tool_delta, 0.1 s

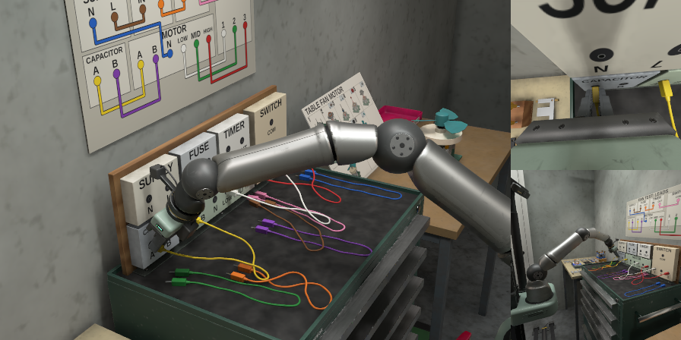R -224 696 1115, -49 81 31, 53 0 85, 12. Camera 1732, -1 43 90, 100 3 0

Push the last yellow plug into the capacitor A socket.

R512500509501503500488
